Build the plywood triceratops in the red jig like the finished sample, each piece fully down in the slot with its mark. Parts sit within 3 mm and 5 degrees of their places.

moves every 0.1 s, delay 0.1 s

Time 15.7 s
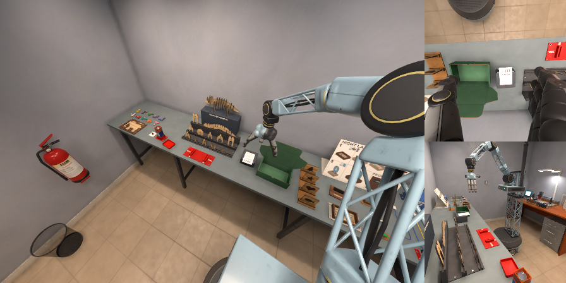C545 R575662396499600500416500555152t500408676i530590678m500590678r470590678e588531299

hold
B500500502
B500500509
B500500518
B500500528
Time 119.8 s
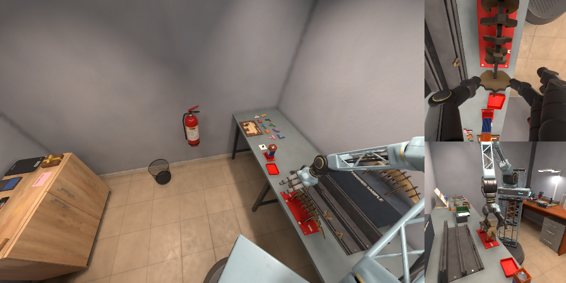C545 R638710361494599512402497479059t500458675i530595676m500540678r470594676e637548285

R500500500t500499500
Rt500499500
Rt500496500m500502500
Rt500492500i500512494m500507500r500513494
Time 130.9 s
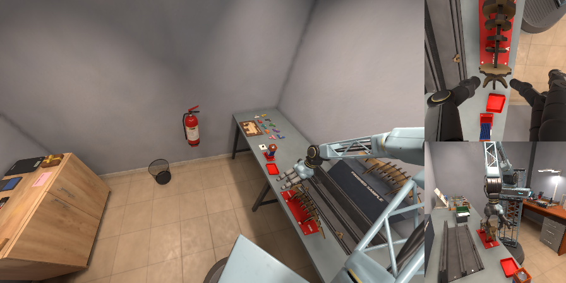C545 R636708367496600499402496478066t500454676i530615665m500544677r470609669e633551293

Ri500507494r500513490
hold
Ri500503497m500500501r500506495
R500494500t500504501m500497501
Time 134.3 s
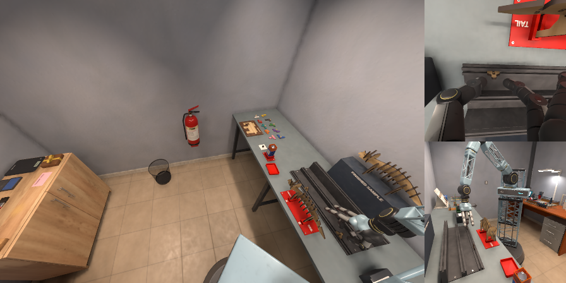C545 R684724299498600509478491597033t500470676i530625657m500527678r470625657e652549261

R500514501t500505500m500496500
R500516501t500505500
R500514500t500505500m500496500
R500510500500500500500t500505500m500496500
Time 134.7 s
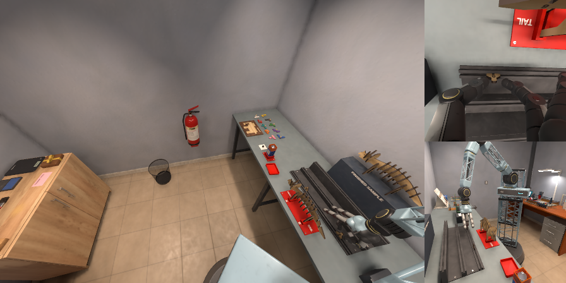C545 R684729299498600509478491597025t500475676i530625657m500523678r470625657e654553262

R500506500t500505500m500496500
Rt500505500m500496500
Rt500505500m500496500
Rt500505500m500496500
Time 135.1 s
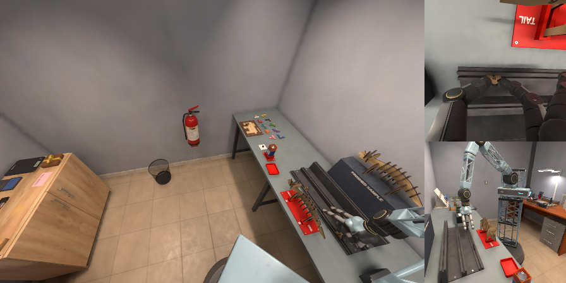C545 R684732299498600509478491597014t500481676i530625657m500518678r470625657e655555263

Rt500505500m500496500
Rt500505500m500496500
Rt500505498i500499501m500493497r500499501
Rt500514493i500494505m500478489r500494505
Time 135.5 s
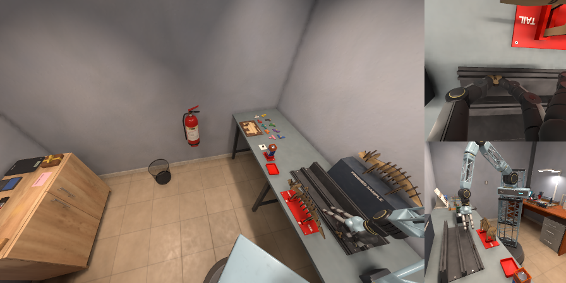C545 R684732299498600509478491597009t500484676i530625657m500516678r470625657e655555263

Rt500523488i500493506m500465480r500493506
Rt500525486i500492506m500462478r500493506
Ri500492506r500492506
Rt500524487i500492506r500492506
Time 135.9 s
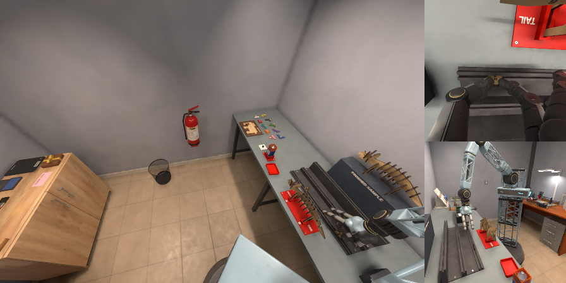C545 R684732299498600509478491597005t500486675i530617663m500515677r470618663e655555263

Ri500492505r500492506
R500499500i500492505r500492505
R500491500i500492505r500492505
R500482500500499500500i500492505r500493504
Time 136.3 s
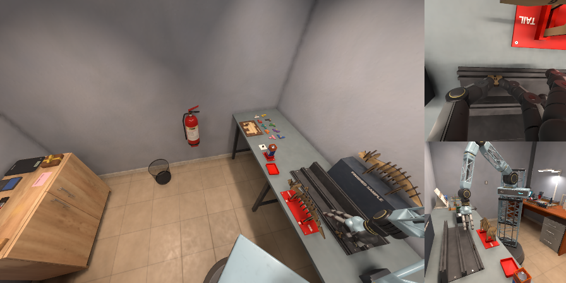C545 R684731299498600509478491597005t500487675i530607670m500515677r470608670e655555263

R499474500500492500500i500492505r500492504
R498470501499484500500i500493504e487480488
R495466502499478500500r500495503e485478485
R492464503500475501500r500495502e484477483
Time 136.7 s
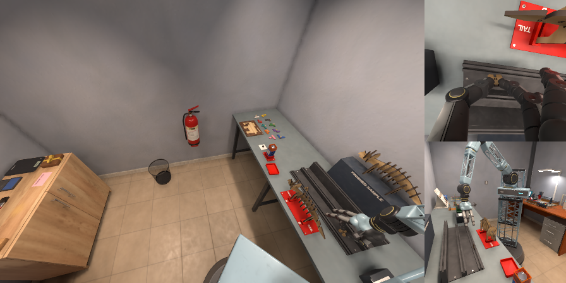C545 R684721299497600508464491593005t500487675i530599675m500515677r470599674e651548259

R487464504500474501500e484477482
R485465506500473500500e484479482
R481468508500473500500e484480484
R478470508500473500500
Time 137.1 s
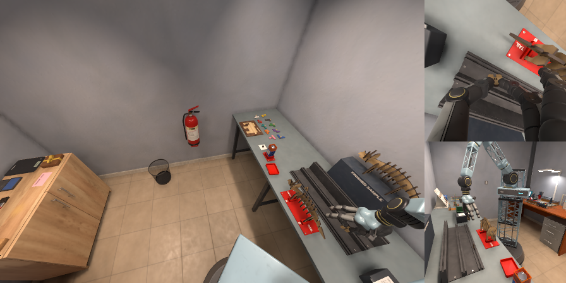C545 R678706301495600507432492573005t500487675i530597676m500515677r470595676e644539252

R475472509500474501500
R474474510500474501500
R471477511500474500500
R469480511500473500500
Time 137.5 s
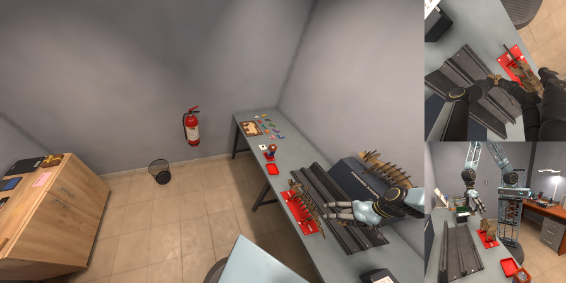C545 R668695304493600504410492543005t500487675i530597676m500515677r470595676e637532247

R467485512499473500500
R467492512499473501500
R470507512500474501500
R476520509500475501500
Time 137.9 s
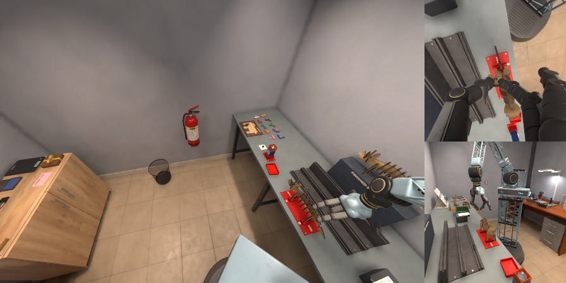C545 R655690309492600501400492506005t500487675i530597676m500515677r470595676e631527247

R486528505500479501500
R493528503500485500500
R498523501500493500500
R499516499500498500500
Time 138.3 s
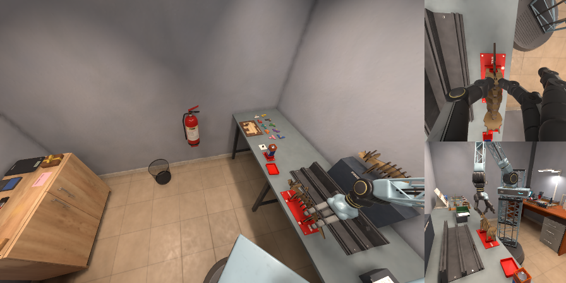C545 R649700311492600499403492479005t500487675i530597676m500515677r470595676e637533252

R500508500
hold
hold
hold
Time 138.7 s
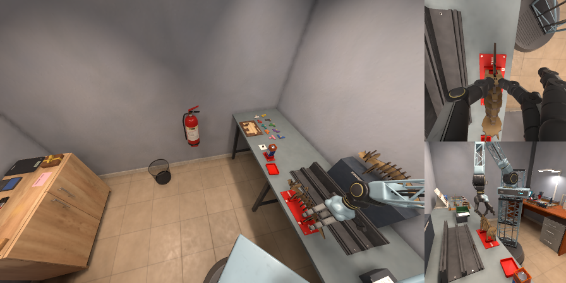C545 R649703311492600499403492479005t500487675i530597676m500515677r470595676e639535255

hold
R500501499
R500503499
R499505500501500499500
R499506500
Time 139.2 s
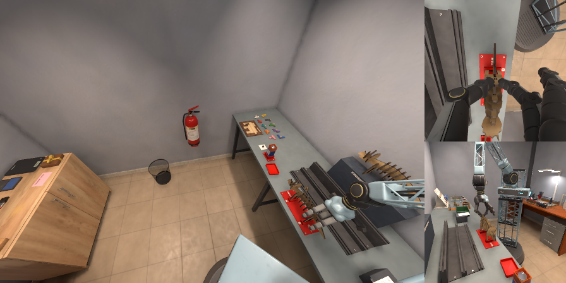C545 R649704311492600499403492479005t500487675i530597676m500515677r470595676e640536255

R499506500
R500506500
R501506500
R500505500
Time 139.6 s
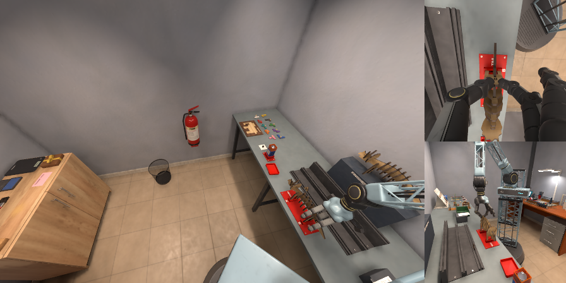C545 R649707311493600500403493479005t500487675i530597676m500515677r470595676e640537257

R500505500
R500506500
R500506500
R500506500
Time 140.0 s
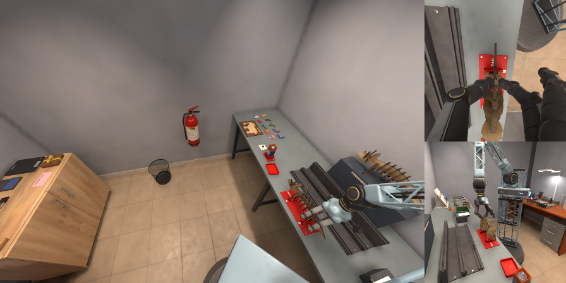C545 R649710311493600500403493479005t500487675i530597676m500515677r470595676e641538259

R500504500
hold
hold
hold
Rt500516493m500474488
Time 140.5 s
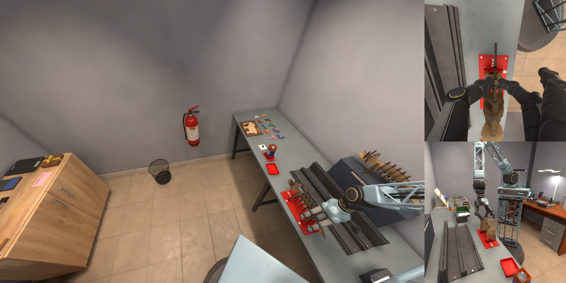C545 R649711311493600500403493479005t500487675i530597676m500515677r470595676e642539259

R500500500499500500500t500504499m500493498
Rt500499500m500500501
Rm500501500
Rt500499499
Rm500500499
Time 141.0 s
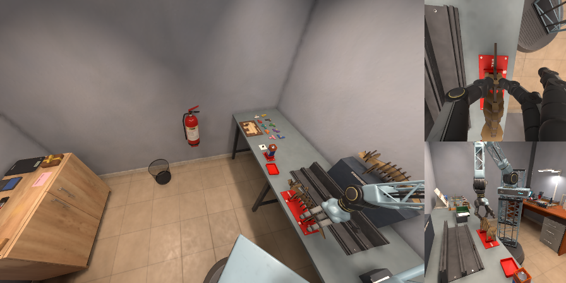C545 R649711311493600499403493479009t500484675i530597676m500517678r470595676e642539260

Rt500497499m500503499
Rt500490500i500511494m500508499r500512494
Rt500485500i500516490m500512500r500520489
Rt500489501i500520487m500509501r500520488
Ri500515490m500504501r500516489
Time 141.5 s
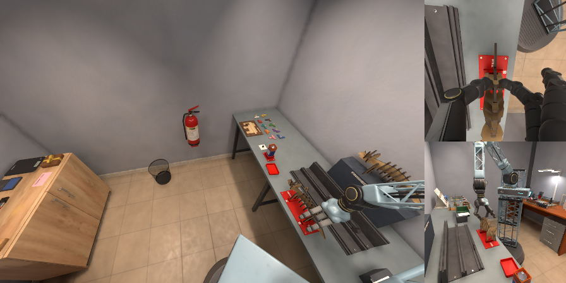C545 R649711311493600499403493479024t500477675i530605671m500524677r470605671e642539260

Ri500512491m500500501r500511491
R500498500i500507494r500508493
R500491500500501500500r500505496
R500481501500503500500
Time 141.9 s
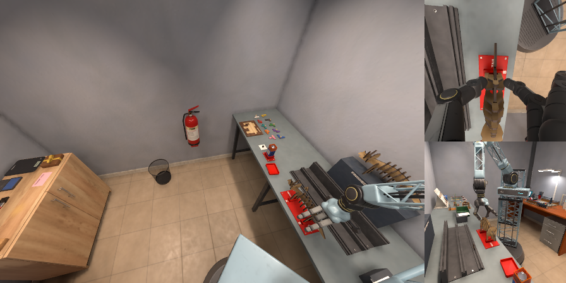C545 R649710311493600499403493479033t500471675i530622660m500528678r470622659e642539260

R502470506500510500500i500503497r500501499
R504465514500518500500
R509467527500525500500
R513474539500528500500i500504496
